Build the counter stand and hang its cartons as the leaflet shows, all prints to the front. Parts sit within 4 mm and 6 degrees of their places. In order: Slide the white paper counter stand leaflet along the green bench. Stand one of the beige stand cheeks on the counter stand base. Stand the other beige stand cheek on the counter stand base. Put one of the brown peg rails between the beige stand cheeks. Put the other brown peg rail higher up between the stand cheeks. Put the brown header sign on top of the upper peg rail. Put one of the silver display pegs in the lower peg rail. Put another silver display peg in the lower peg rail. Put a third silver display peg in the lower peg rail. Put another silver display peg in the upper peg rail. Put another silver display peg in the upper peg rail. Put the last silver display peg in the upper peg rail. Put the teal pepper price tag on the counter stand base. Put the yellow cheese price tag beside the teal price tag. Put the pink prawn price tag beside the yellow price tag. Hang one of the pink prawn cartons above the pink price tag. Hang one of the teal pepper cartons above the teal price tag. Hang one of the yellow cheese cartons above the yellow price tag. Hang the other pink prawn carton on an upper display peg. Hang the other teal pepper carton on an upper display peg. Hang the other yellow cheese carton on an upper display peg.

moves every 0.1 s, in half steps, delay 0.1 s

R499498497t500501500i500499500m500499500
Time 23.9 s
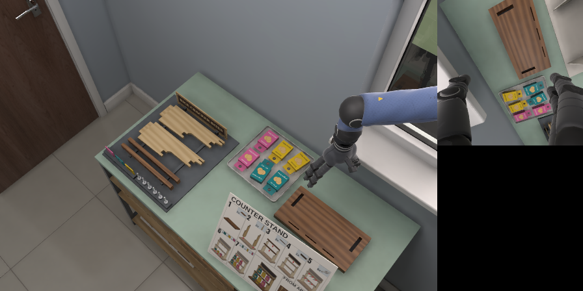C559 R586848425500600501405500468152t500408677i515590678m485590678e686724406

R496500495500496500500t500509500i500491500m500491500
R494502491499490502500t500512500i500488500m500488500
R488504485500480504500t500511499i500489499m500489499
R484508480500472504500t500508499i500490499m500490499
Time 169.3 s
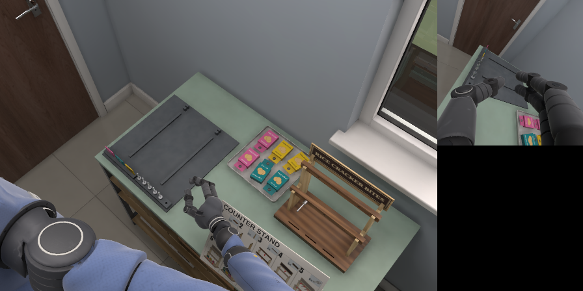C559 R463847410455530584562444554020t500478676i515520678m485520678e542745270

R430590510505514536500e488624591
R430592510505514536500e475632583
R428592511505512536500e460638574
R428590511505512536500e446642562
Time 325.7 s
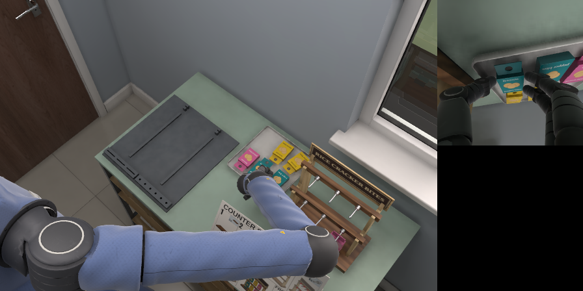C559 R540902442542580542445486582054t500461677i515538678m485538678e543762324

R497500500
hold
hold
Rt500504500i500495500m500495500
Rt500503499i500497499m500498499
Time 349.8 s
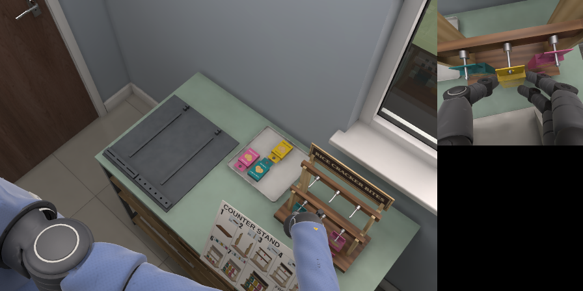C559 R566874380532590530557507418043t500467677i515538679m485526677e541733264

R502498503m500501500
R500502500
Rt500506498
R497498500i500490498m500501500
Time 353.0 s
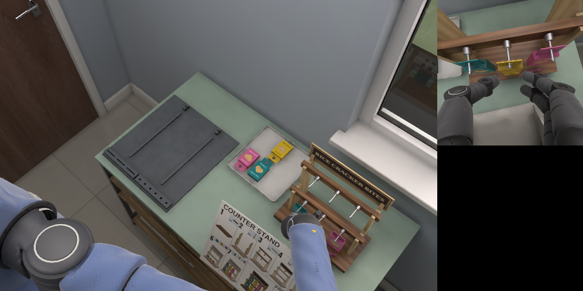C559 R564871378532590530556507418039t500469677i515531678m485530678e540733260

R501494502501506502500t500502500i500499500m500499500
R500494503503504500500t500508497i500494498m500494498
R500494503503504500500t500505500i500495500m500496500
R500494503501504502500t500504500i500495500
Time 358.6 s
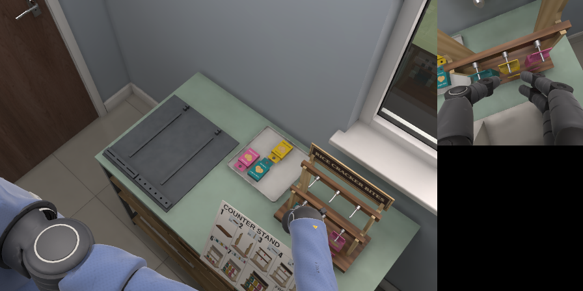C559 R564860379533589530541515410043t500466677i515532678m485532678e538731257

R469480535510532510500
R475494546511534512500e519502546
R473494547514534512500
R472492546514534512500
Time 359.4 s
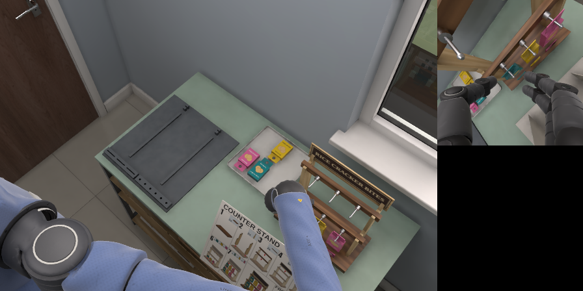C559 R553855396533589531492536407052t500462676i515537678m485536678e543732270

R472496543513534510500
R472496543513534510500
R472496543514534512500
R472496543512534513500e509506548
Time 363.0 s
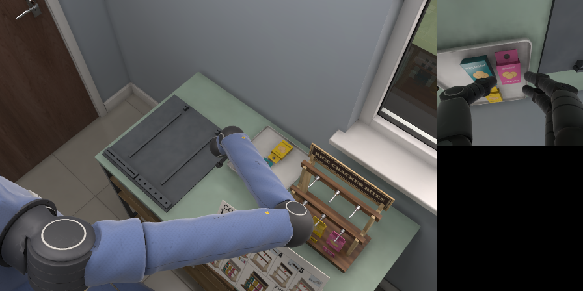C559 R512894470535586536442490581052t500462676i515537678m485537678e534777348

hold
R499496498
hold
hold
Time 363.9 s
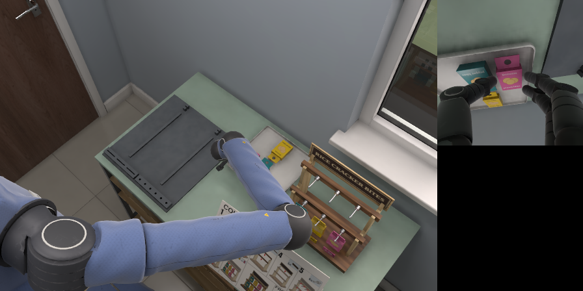C559 R512898469534586537442489580052t500462676i515537678m485537678e533779347

hold
R496500498
hold
hold
R502498496t500497500i500503500m500503500
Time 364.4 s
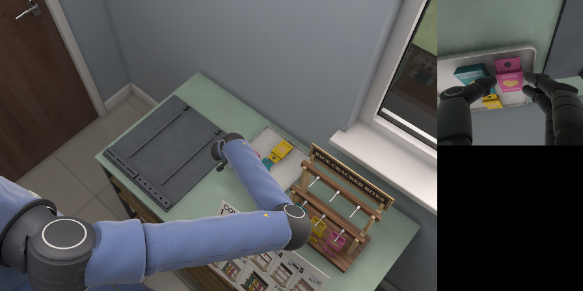C559 R512899469534586537442489580052t500462676i515537678m485537678e533780347

R506498491501500502500
R509496488t500497500
R508496487
R506498488
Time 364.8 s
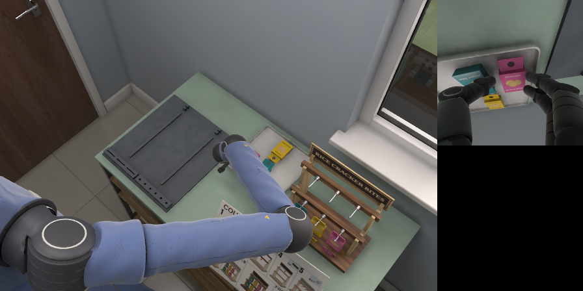C559 R514899468534586538442488580057t500460676i515539678m485539678e534779344

R506498491
R504498495
hold
hold
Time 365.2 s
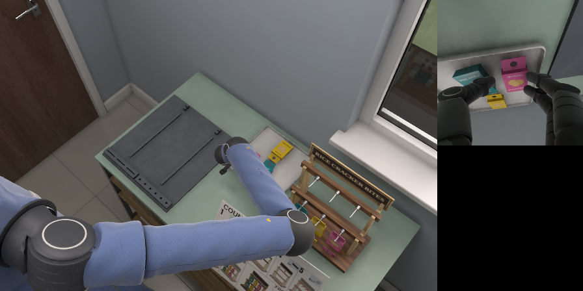C559 R515899466534586538442487580058t500459676i515540678m485539678e534779342

hold
R492500506499498498500
R487506512498496497500
R488512511500496497500e493504518
R492518503
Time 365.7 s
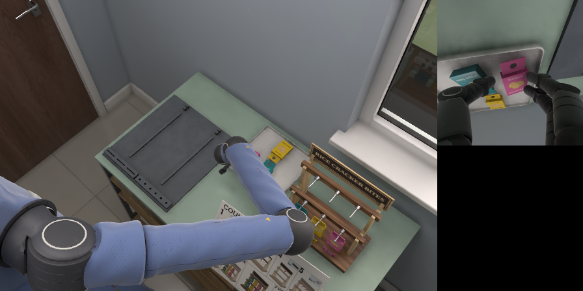C559 R514900467534586538440488579058t500459676i515540678m485539678e534779344

hold
R496502501
hold
R497498500
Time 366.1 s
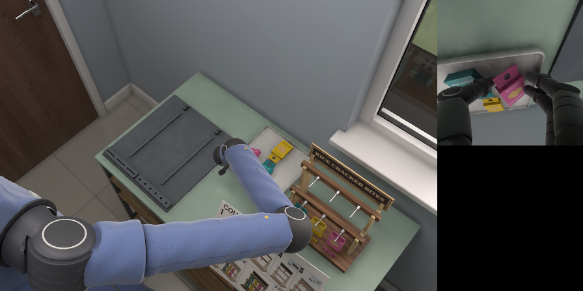C559 R514902468534586538440488579058t500459676i515540678m485539678e533780345

Rt500504500i500496500m500496500
Rt500505500i500495500m500495500
Ri500495500m500495500
R497498500500500500500t500501500i500499500m500499500
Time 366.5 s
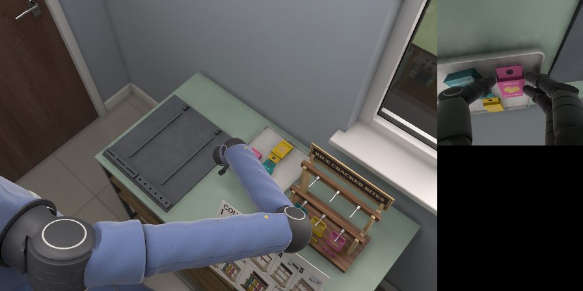C559 R514902468534586538440489579053t500461676i515537678m485537678e533780345

Rt500502500i500498500m500499500
hold
Rt500503500i500497500m500498500
hold
Rt500504499
Ri500496499
hold
R497494500t500504499i500495499m500497499
R497478500t500507499i500493499m500495499
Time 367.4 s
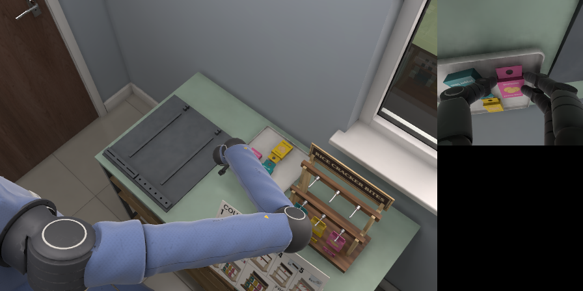C559 R514902468534586538440489579049t500463676i515536678m485533678e533780345

R500456497499498498500t500509498i500492498m500494498
R507434480496492495500
R515422459493484490500t500509498i500492498m500494499e529450466
R524430438491474484500e533442448
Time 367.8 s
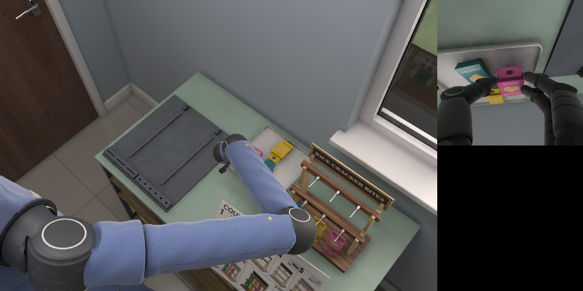C559 R515893465534586538436491577048t500464676i515535678m485533678e535776343

R528446424487468480500e532446436
R532456416486466478500e531448427
R532456416486464478500e529446421
R532456416486464478500e524448418
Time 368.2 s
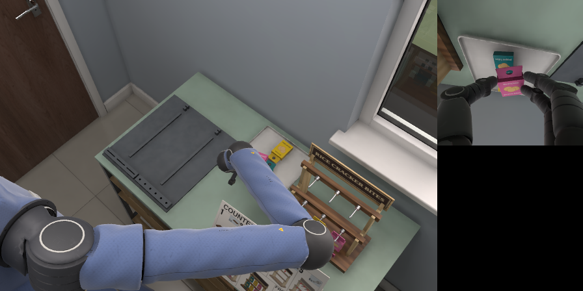C559 R521882449537584539420508560048t500464676i515535678m485533678e542765330

R532454416486466478500e520450413
R531456417487466480500e515450409
R532456419487466480500
R533458421486464478500
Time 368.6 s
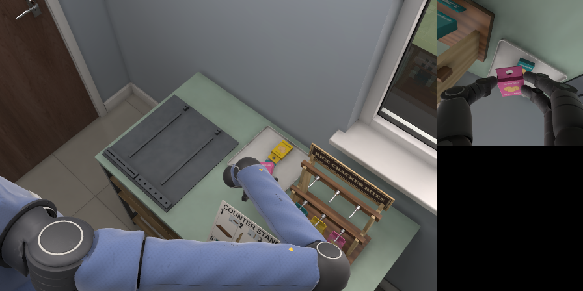C559 R528873432540582541410526536048t500464676i515535678m485533678e546754312

R531458425486464478500
R531462427486466478500
R531464435488468477500
R532466439488466477500
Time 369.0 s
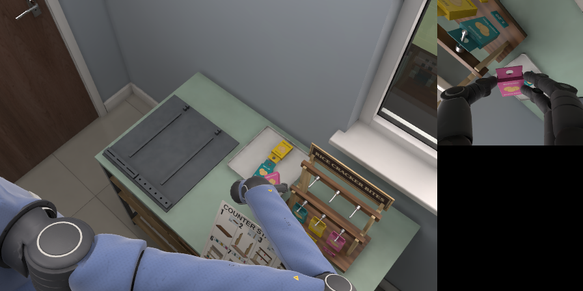C559 R535865416542580543410543509048t500464676i515535678m485533678e546745291

R530468443486466478500
R531470447485468476500
R530472453485468476500
R529476456485468476500
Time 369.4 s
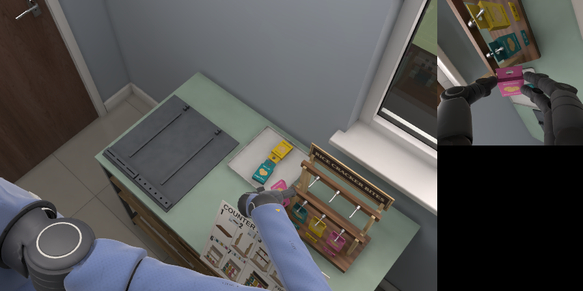C559 R542859404545577544420557483048t500464676i515535678m485533678e544739274

R529476459485468476500
R529478461484468475500
R529478461484468475500
R529480461484468475500
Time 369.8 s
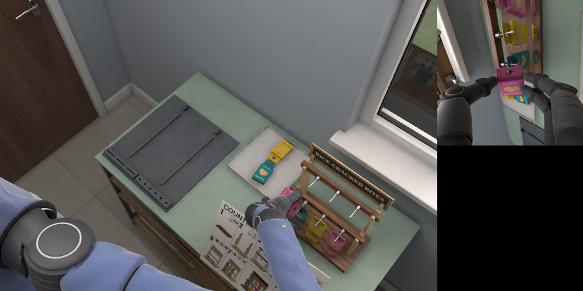C559 R549854395548575546437565458048t500464676i515535678m485533678e540735262

R531478462485468476500
R531478465485468476500
R531478465484468475500
R529480466484468475500
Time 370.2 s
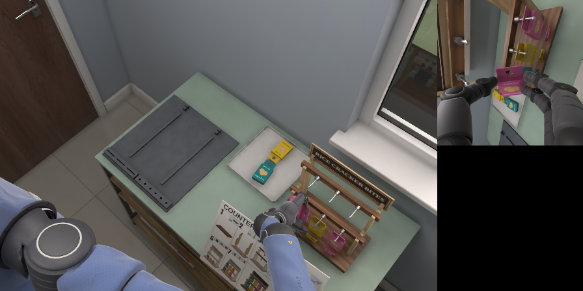C559 R556850387549573548461568437048t500464676i515535678m485533678e536732251

R532480469484470475500
R531478472484470475500
R533478473483470473500
R531480475483472473500
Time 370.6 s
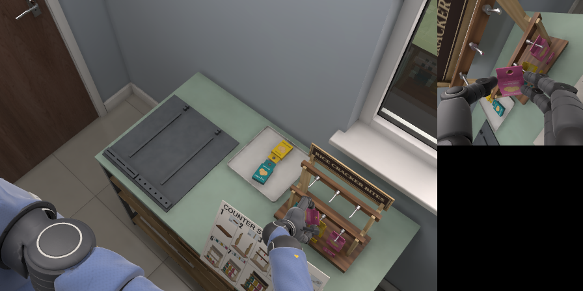C559 R563847381551570550489563423048t500464676i515535678m485533678e531729242

R531480477483472473500
R532480479483472473500
R533480478483472473500
R532482479481472474500e484496475
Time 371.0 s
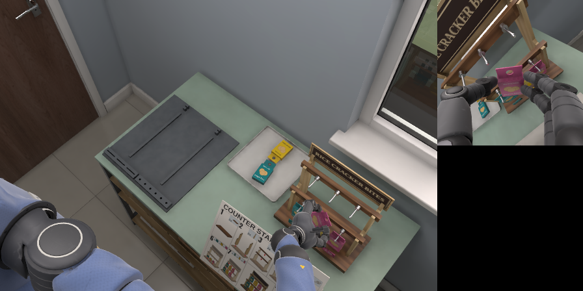C559 R570843376554567551517551416048t500464676i515535678m485533678e528726237

R533480481481472474500
R533480481481472471500
R533480481481472471500
R532482479483474473500
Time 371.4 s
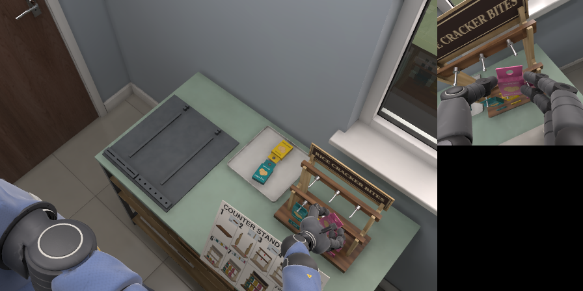C559 R578840372556564553543532416048t500464676i515535678m485533678e525725232

R531484482484474475500
R528500491486480481500
R524518502490486487500
R518528507
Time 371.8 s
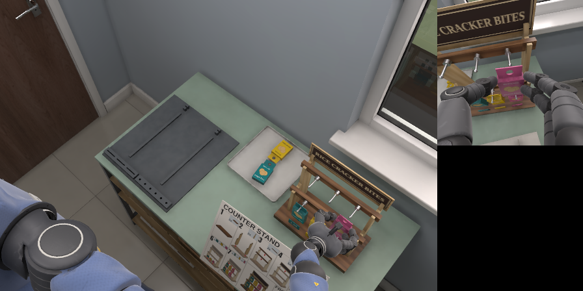C559 R585839369557562555560514421048t500464676i515535678m485533678e523723230

R509528508500498497500
R504516505
hold
hold
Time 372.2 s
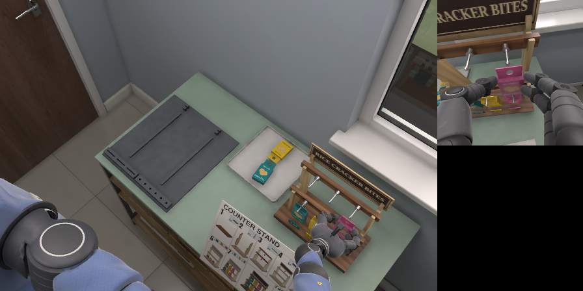C559 R587844371557561555562512423048t500464676i515535678m485533678e526725234

hold
R495486504496502501500
R498478507493504500500
R499480508493504500500
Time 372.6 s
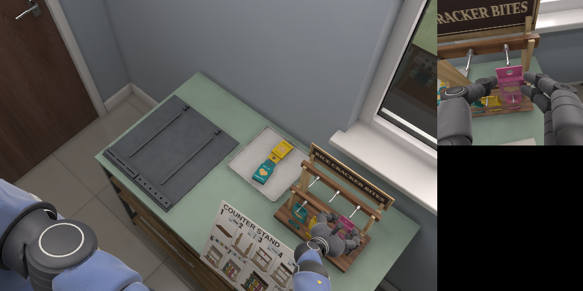C559 R587843371557562554561511422048t500464676i515535678m485533678e526725234

R500490507
R502496506
R504498505
R505498506
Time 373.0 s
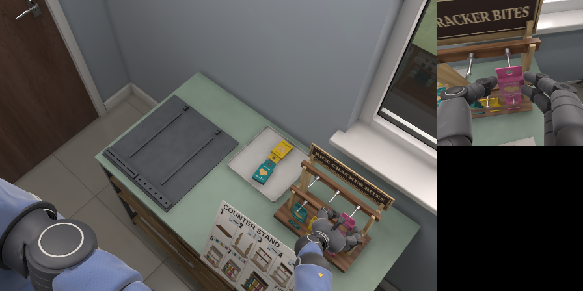C559 R588842372558563551560510421048t500464676i515535678m485533678e527725235

R505496506
R505496506
R505496506
R504496509
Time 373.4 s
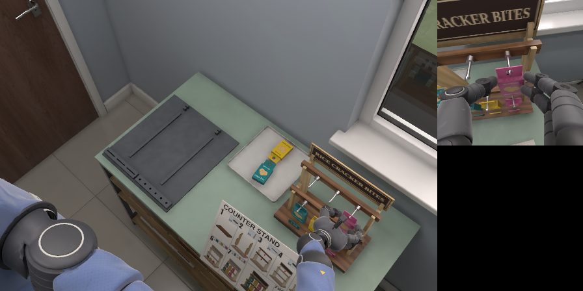C559 R590842374558563552560510421048t500464676i515535678m485533678e528726236

R507496512
R510496513
R508498511
R503502508
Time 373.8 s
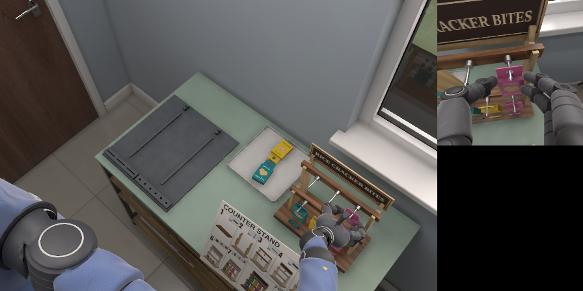C559 R592842376558563552560510421048t500464676i515535678m485533678e529727238

R498504501
R498502497
hold
hold
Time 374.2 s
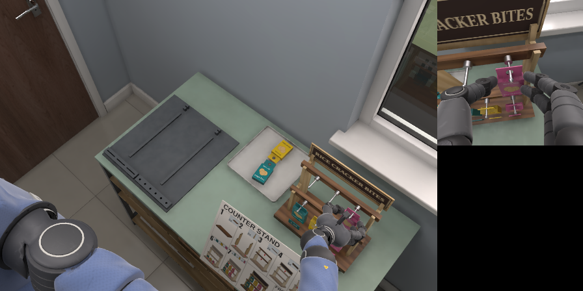C559 R593843377558563551560510421048t500464676i515535678m485533678e530727239

hold
Rt500504499i500496499m500497499
Rt500499500i500499500m500499500
Rt500498500i500501500m500502500
Rt500498500i500503500m500503500
Rt500497500i500504500m500505500
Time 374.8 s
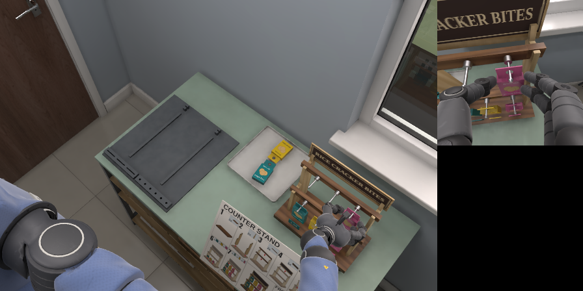C559 R593843377558563551560510421051t500462676i515537678m485533678e530727239

Rt500497500i500504500m500504500
Ri500502500m500505500
hold
R492492496
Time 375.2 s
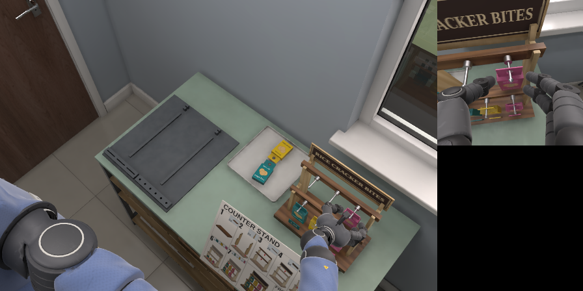C559 R593843377558563551560510421058t500459676i515540678m485539678e530727239

R487486490
R482482483
R480480483
R483484488
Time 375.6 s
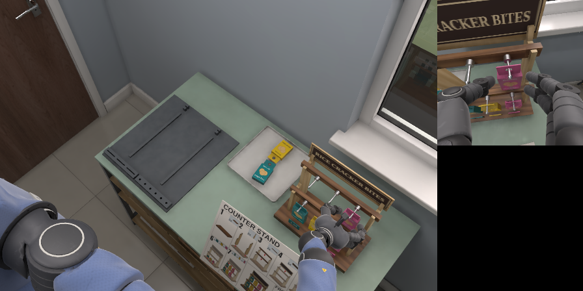C559 R590841374558563551560510421059t500459676i515540678m485540678e528726237

R492490493
hold
hold
hold
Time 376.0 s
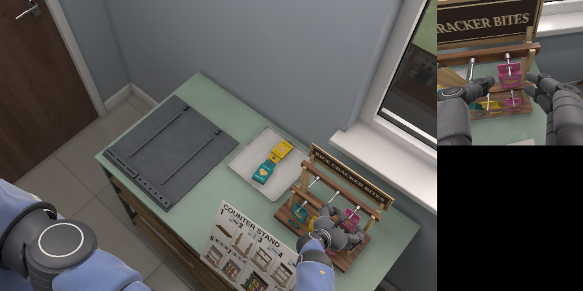C559 R589840373558563551560510421059t500459676i515540678m485540678e527725235

R496496501503500500500t500504500i500495500m500495500
R497494500505502504500t500511500i500488500m500488500
R498496501504502505500t500511500i500488500m500488500
R498496501504502505500t500511500i500488500m500488500
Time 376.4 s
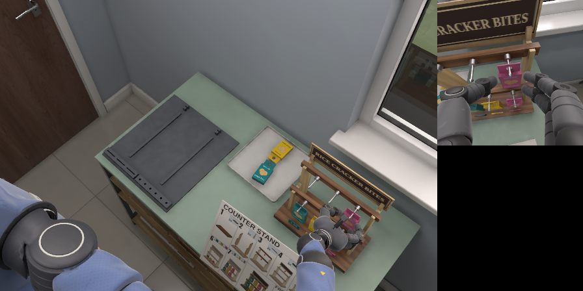C559 R589839373557563552559512420045t500466676i515533678m485533678e527725235

R500496503505504504500t500511500i500488500m500488500
R500494500505504504500i500494500m500494500
R498494501t500506499i500495499m500495499
R498494501502502503500t500502500i500497500m500497500
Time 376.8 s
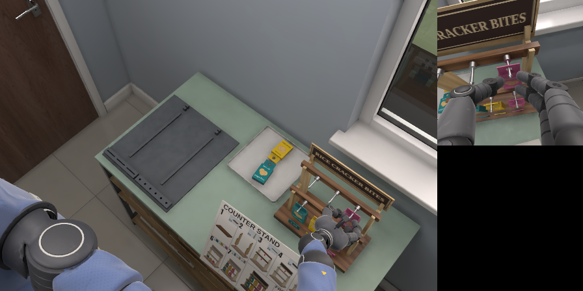C559 R590839374556563553557517420021t500478676i515521678m485521678e527725235

R498496501505504504500t500504499i500496499m500496499
R498496501505504504500t500512496i500490497m500490497
R498496501505502504500t500501500i500499500m500499500
R500496503504502505500t500505499i500495499m500495499
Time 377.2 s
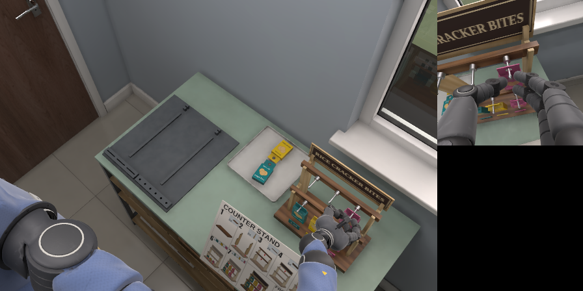C559 R590839374556563554555520419006t500486674i515514676m485514676e527725235

R498496501504504505500t500495503i500503502m500504502
R498494501505504504500
R498494501505502504500
R500496500504502505500
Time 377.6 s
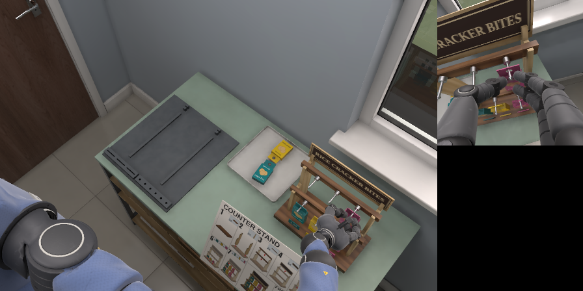C559 R590839375555563555552525418012t500482676i515516678m485517678e527725235

R500496503i500501500
R502496506
R503496508
R502496506
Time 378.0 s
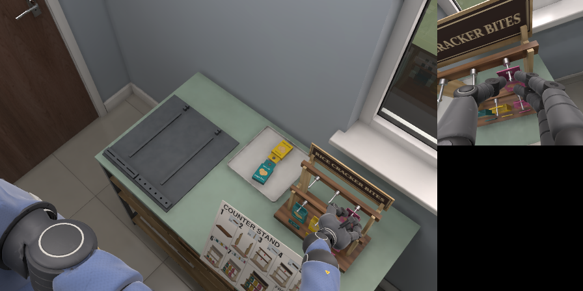C559 R591839376554563555551527418014t500481677i515517678m485518678e527725235

R497496500
R494496495
R486492488
R484488485
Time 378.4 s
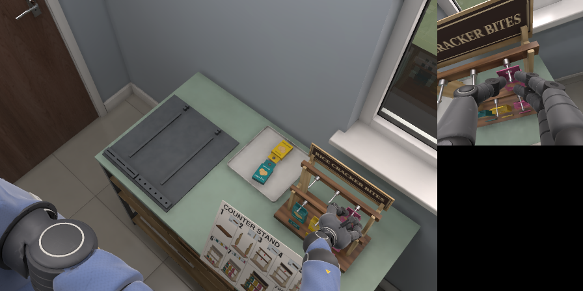C559 R591839376554563555551527418014t500481677i515517678m485518678e527725235

R486490488
hold
hold
hold
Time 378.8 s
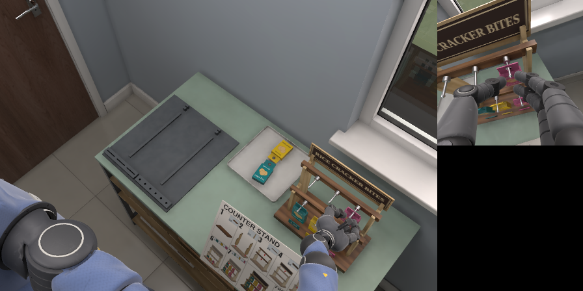C559 R589838374554563555551527418014t500481677i515517678m485518678e526724233

hold
hold
hold
hold
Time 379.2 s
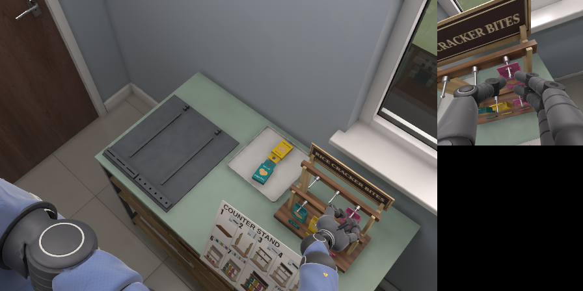C559 R589838374554563555551527418014t500481677i515517678m485518678e526724233

hold
hold
hold
hold
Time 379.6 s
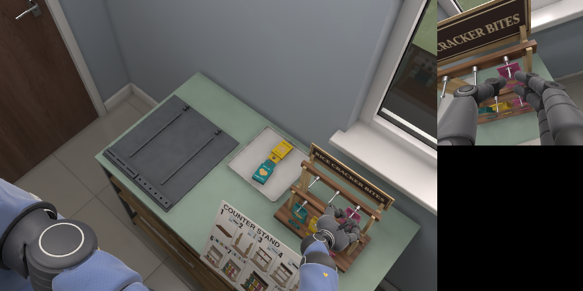C559 R589838374554563555551527418014t500481677i515517678m485518678e526724233

R498494501497500500500t500492500i500508500m500508500
R500492503491498502500t500483500i500517500m500516500
R501488504484494505500t500480500i500520500m500520500
R504486505479494505500
R505486506478494507500
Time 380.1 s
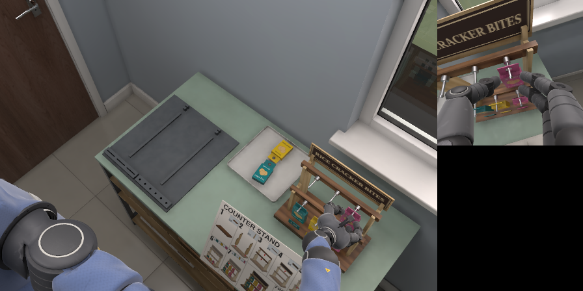C559 R590837374552567552553523418043t500466677i515532678m485531678e526724234

R505486506479494505500
R502486503484496505500
R500490500487496502500
R498492501491498502500
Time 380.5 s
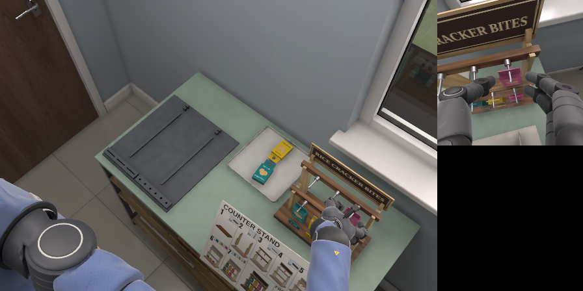C559 R591835375548576545555514418057t500459677i515539678m485539678e529725238

hold
hold
hold
R501502504
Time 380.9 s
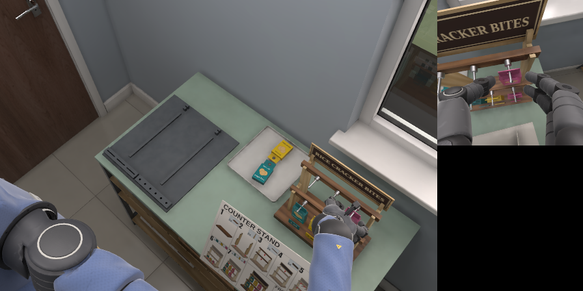C559 R591835375546578542556511418057t500459677i515539678m485539678e530726239

R507506510
R508510511
R507510512
R506510511500498500500
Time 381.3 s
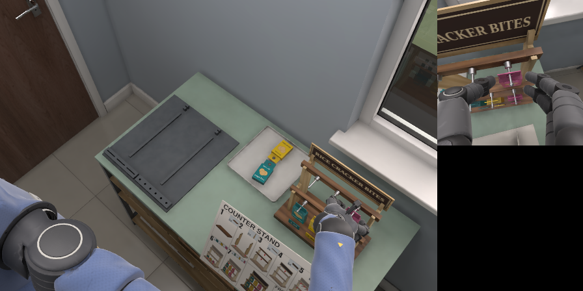C559 R593837377546578542556511418057t500459677i515539678m485539678e531727242

R506506508
R504502505
hold
hold
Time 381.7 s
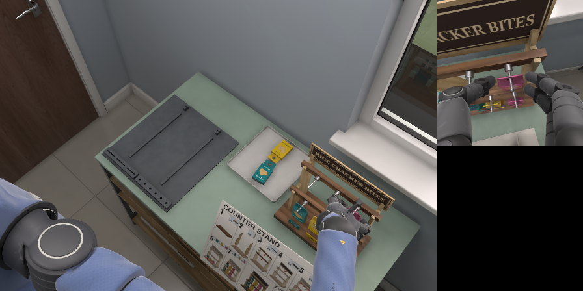C559 R594839379546578542557511418057t500459677i515539678m485539678e532728244

hold
Rt500509500i500491500m500491500
Rt500502500i500498500m500498500
Rt500504499i500497499m500497499
Rt500506500i500495500m500495500
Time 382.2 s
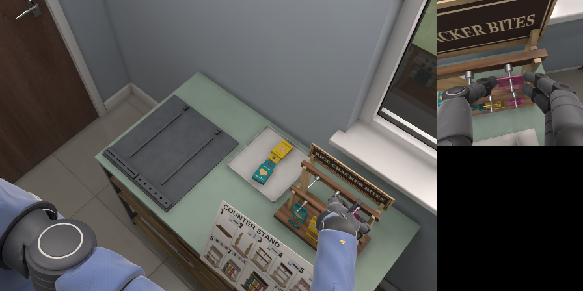C559 R595839379546578542557511418049t500464677i515535678m485535678e532728244

Rt500505500i500495500m500495500
Rt500501500i500496500m500496500
Rt500502499i500499499m500500499
Rt500504499i500498499m500500499
